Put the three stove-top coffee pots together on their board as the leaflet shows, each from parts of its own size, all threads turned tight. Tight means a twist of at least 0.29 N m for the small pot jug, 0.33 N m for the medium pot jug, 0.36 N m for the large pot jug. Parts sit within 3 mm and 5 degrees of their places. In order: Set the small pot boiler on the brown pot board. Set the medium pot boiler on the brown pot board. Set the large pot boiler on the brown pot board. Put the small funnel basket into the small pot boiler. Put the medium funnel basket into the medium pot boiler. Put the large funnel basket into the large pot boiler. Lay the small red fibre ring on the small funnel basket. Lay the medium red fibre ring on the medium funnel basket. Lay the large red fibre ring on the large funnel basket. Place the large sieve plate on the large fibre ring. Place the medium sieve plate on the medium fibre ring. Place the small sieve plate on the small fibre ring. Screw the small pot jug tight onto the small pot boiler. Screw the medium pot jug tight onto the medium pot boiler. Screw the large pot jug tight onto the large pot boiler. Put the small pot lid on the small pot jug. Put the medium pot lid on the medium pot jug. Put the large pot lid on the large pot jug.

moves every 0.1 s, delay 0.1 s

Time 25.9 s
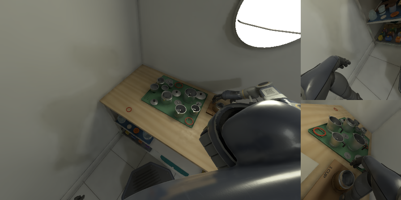C554 R622656357501600500417501555089t515495624i524599626m506599626r490540566l479539559e611576285 L404716217500600500550500413096t515512623i521394624m504394625r487393622l472396602e436600157

R487481524500507500500e500490506
R483485531500508500500e497492512
R479488536500510500500e495492515
R474489540500512500500e494493518
R470491542501514500500e493492519
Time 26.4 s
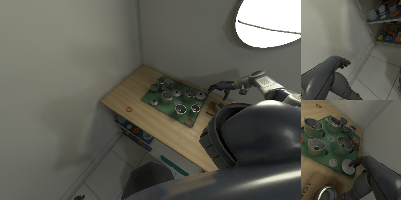C554 R614647373500600499426501568089t515495624i524599626m506599626r490540566l479539559e610571289 L404716217500600500550500413096t515512623i521394624m504394625r487393622l472396602e436600157

R467493542501515500500e492493521
R464494541500515500500e489491523
R461496539501515500500e488490524
R458497536501516500500
R457498533501516500500
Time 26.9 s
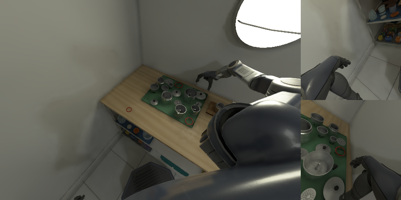C554 R594644395500600499448501586089t515495624i524599626m506599626r490540566l479539559e605566302 L404716217500600500550500413096t515512623i521394624m504394625r487393622l472396602e436600157

R455498530501516500500
R452500526500516500500
R462500519500512500500
R482499508501506500500
hold
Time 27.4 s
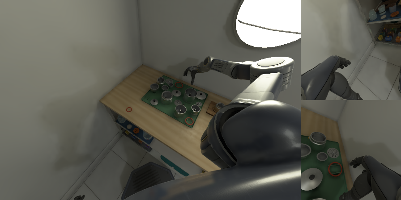C554 R572644409500600499472501596089t515495624i524599626m506599626r490540566l479539559e594558316 L405716217500600500550500413096t515512623i521394624m504394625r487393622l472396602e437600157

R501498498
hold
Re502505499
Re505510496
Re505513494
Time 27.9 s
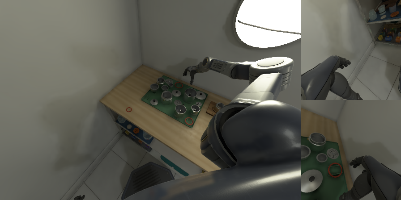C554 R572644410500600500473500596089t515495624i524599626m506599626r490540566l479539559e593559317 L404716217500600500550500413096t515512623i521394624m504394625r487393622l472396602e436601157

Re505515495
R501499499e504512494
Re502508497
hold
hold
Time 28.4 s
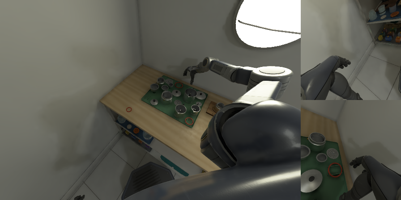C554 R572644410500600500473500596089t515495624i524599626m506599626r490540566l479539559e596564314 L404716217500600500550500413096t515512623i521394624m504394625r487393622l472396602e436600157

R496499500500501500500
R477499506500507499500
R457500513500513499500
R446501515500515499500
R449502512501514500500e463488527
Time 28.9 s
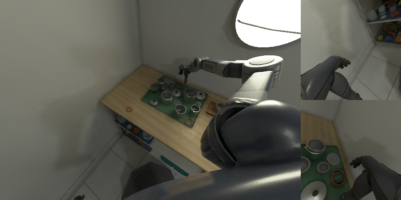C554 R562645413500600500483500598089t515495624i524599626m506599626r490540566l479539559e589559321 L404716217500600500550500413096t515512623i521394624m504394625r487393622l472396602e436600157

R468500506501508500500e480499513
R490500500500503500500
hold
hold
hold
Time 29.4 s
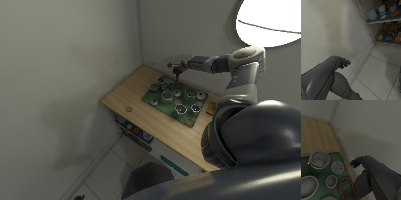C554 R549645416501600500496500600089t515495624i524599626m506599626r490540566l479539559e579556327 L404716217500600500550500413096t515512623i521394624m504394625r487393622l472396602e436600157

hold
hold
Re506510497
Re509516495 Le499500501
Re507517496
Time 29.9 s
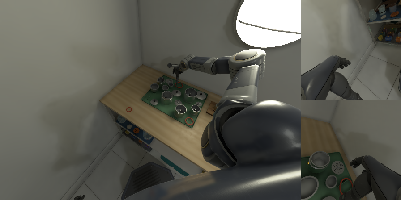C554 R549646416501600500496500600089t515495624i524599626m506599626r490540566l479539559e581558327 L405716217500600500550500413096t515512623i521394624m504394625r487393622l472396602e436600157

hold
hold
hold
R476501502500506501500
R453504504501512501500
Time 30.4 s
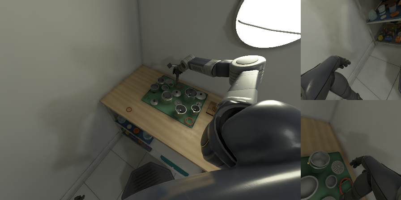C554 R548646416500600500497500600089t515495624i524599626m506599626r490540566l479539559e582562326 L405716217500600500550500413096t515512623i521394624m504394625r487393622l472396602e436600157

R447506503501513500500
R455505501500512500500
R467505499500509500500
R478505498501506500500
R489504498
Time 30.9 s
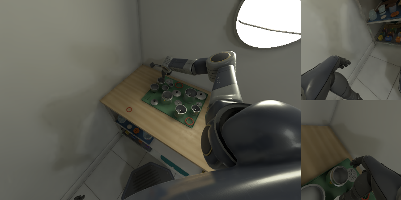C554 R525649417500600500518500598089t515495624i524599626m506599626r490540566l479539559e565564334 L405716217500600500550500413096t515512623i521394624m504394625r487393622l472396602e437600157

hold
hold
hold
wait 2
R501499499e497498502
hold
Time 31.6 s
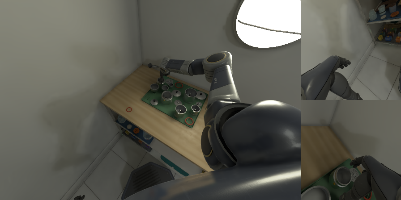C554 R523650417500600501519499598089t515495624i524599626m506599626r490540566l479539559e562565335 L405716217500600500550500413096t515512623i521394624m504394625r487393622l472396602e436600157

R501499499500500500500
R501499499
hold
R499500500
R496507506
R494515510
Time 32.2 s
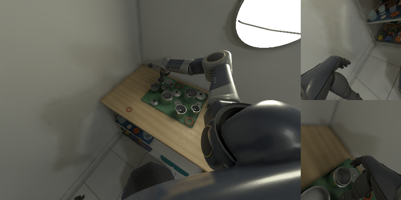C554 R523651418500600501519500598089t515495624i524599626m506599626r490540566l479539559e562564335 L405716217500600500550500413096t515512623i521394624m504394625r487393622l472396602e436600157

R495519507
R498519502500500500500
R500515499
R501509498
R501504499
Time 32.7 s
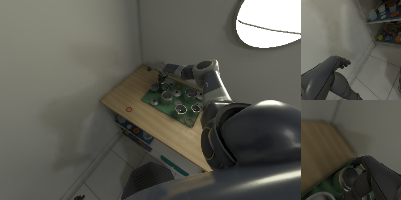C554 R521660420500600500519500598089t515495624i524599626m506599626r490540566l479539559e555573335 L405716217500600500550500413096t515512623i521394624m504394625r487393622l472396602e436600157

hold
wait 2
Rt500505500i500497500m500496500
Rt500513500i500489500m500489500
Ri500489500m500489500
Rt500511500i500490500m500488500
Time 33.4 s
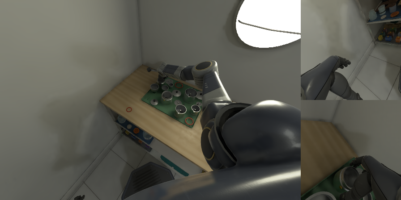C554 R521661421500600500519500598085t515497624i524597626m506597626r490540566l479539559e555574335 L405716217500600500550500413096t515512623i521394624m504394625r487393622l472396602e436600157

Rt500501500i500489500m500490500
Rt500507500i500499500m500498499
Rt500520499i499496500m500495499r500500497l500500498
Rt501533496i499492500m500491498
Rt502530496i499488500m500488498r500500497l501500497
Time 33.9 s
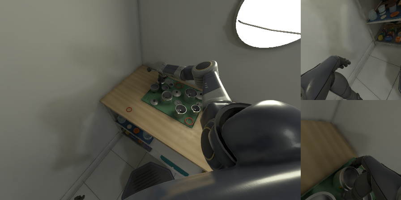C554 R521661421500600500519500598065t515507624i524587626m506587625r490540565l479539559e555574335 L405716217500600500550500413096t515512623i521394624m504394625r487393622l472396602e436600157

Rt502530495i499484499m500484497r500500497
Rm500483497r500500497l501501498
Rr500500497l500500498
Rr500500497l500500498
R501497499
R501488499500501500500r500501497l500501498
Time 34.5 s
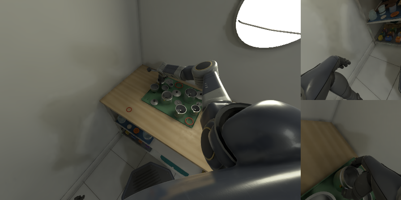C554 R521661421500600500519500598063t515509625i524587626m506587625r490540559l479540554e555574335 L405716217500600500550500413096t515512623i521394624m504394625r487393622l472396602e436600157

R503476498500502500500e506480502
R509465496500508500500
R515460493500514500500r499501499l500501498
R519465491500517500500
R520474491500518500500
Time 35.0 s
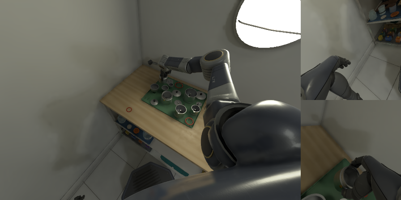C554 R526646419500600501533500594063t515509625i524587626m506587625r490541557l478541552e560563335 L405716217500600500550500413096t515512623i521394624m504394625r487393622l472396602e436600157

R521480491499519500500r500502499
R522483491499519500500e504487498
R522485490500519500500e504488498
R522487489500519500500e504491498
R523489489500519500500e503494499
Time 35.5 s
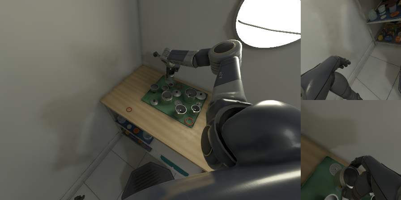C554 R538636414500600501565500576063t515509625i524587626m506587625r490543556l478541551e564555334 L405716217500600500550500413096t515512623i521394624m504394625r487393622l472396602e436600157

R524490488499518500500e504495499
R525491488499518500500e505495498
R525492487500518499500e505496498
R526492486500519499500e506496497
R527492486500519500500e507496497
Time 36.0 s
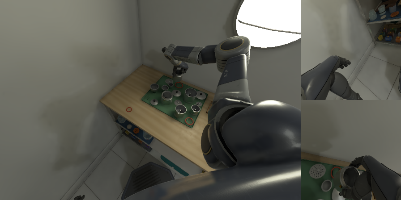C554 R551631408500600500587500549063t515509625i524587626m506587625r490543556l478541551e567551333 L405716217500600500550500413096t515512623i521394624m504394625r487393622l472396602e436600157

R528493485500518500500e508496497
R529495484500518500500
R530496483500519500500
R531496482499519500500
R533496480499518500500
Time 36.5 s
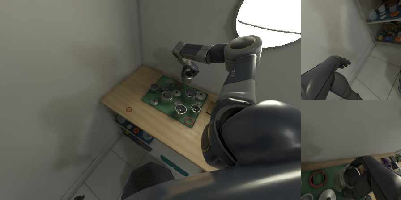C554 R567629400500600501599500515063t515509625i524587626m506587625r490543556l478541551e573549330 L405716217500600500550500413096t515512623i521394624m504394625r487393622l472396602e436600157

R535497478500518500500t503530495e516496491
R538498475500519500500e518496489
R540499473500519500500e520498487
R542501470500518500500e522498485
R543502469500516500500
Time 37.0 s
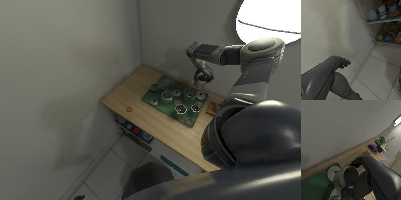C554 R588628387500600500598500479063t516509625i524587626m506587625r490543556l478541551e583548324 L405716217500600500550500413096t515512623i521394624m504394625r487393622l472396602e436600157

R544503467500515500500
R543504466499513500500
R542506465499511500500e521497478
R540507465500510499500
R540508464500508499500
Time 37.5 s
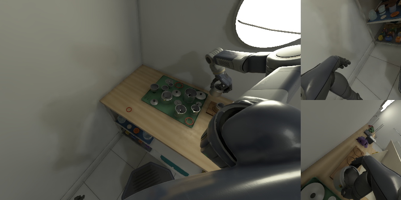C554 R612632369500600500589500455063t516509625i524587626m506587625r490543556l478541551e596547313 L404716217500600500550500413096t515512623i521394624m504394625r487393622l472396602e436600157

R539510463500506500500
R538511463500505500500e518501473 L500500499
R537513463500504500500e515500474
R535516462e514502474
R534518463500502500500e513506475
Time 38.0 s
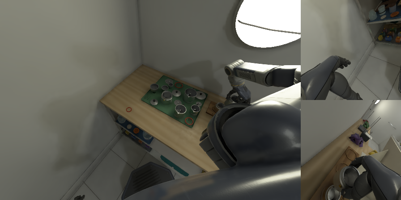C554 R633639349500600500584500446063t516509625i524587626m506587625r490543556l478541551e606548298 L404716217500600500550500413096t515512623i521394624m504394625r487393622l472396602e436600157

R529520467
R524522473t501530495m500485498
R515522482
R508518490500500499500
R502509496
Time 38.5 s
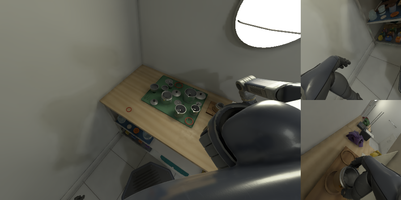C554 R646651335500600500584500445063t516509625i524587626m506587625r490543556l478541551e611554288 L404716217500600500550500413096t515512623i521394624m504394625r487393622l472396602e436600157

hold
R499499499
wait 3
R499498500
R498498500
Rt500530495
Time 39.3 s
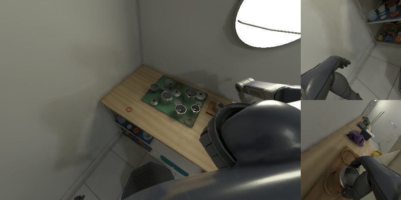C554 R646653335500600500584500445063t516509625i524587626m506587625r490543556l478541551e612556287 L404716217500600500550500413096t515512623i521394624m504394625r487393622l472396602e436600157

hold
hold
R500502505
R500505510
R499507509e499512505
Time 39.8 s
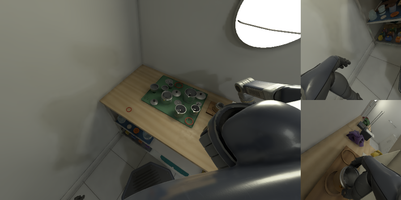C554 R646653336500600500584500445063t515509625i524587626m506587626r490543556l478541551e612556288 L404716217500600500550500413096t515512623i521394624m504394625r487393622l472396602e436600157

R500508504e500514500
R500508500
R499505500
R499503500
R499503499
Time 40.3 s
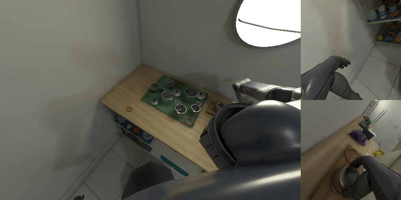C554 R646657338500600500583500445063t515509625i524587626m506587626r490543556l478541551e611561290 L404715217500600500550500413096t515512623i521394624m504394625r487393622l472396602e436600157

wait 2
R499500500t501522497i499489499m500488498
Rt500508500i500496500m500496500
Rt500499500i500501500m500501500
Rt500498500i500502500m500502500
Rt500497500i500503500m500503500
Rt500496500i500504500m500504500
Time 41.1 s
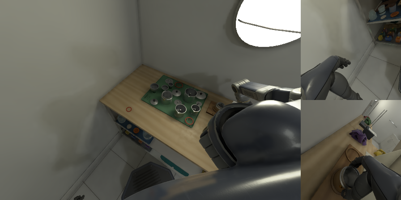C554 R646658338500600500584500445067t515507624i524589625m506589626r490543556l478541551e611562290 L404715217500600500550500413096t515512623i521394624m504394625r487393622l472396602e436600157

R500499499t500489500i500510500m500510500r500498504l500500503
Rt500491500i500507500m500507500l500499503
Ri499503500m500504500r500498507l501498506
Rt500499500r500500504l500499503
Rr500500504
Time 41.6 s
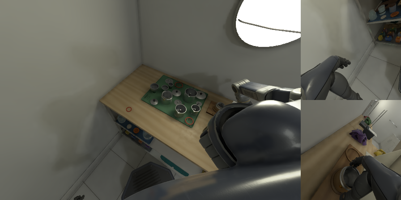C554 R646658338500600500584500445086t515496625i524598626m507597626r490541560l478540554e611562290 L404715217500600500550500413096t515512623i521394624m504394625r487393622l472396602e436600157

Rt500501500r500500502l500500502
Rr500500502
Rr500500502
Rl500500502
Rt500495500i500505500m500505500r500499501
R499497499t500491499i500506500m500508500
R499494499i500507499l501499501
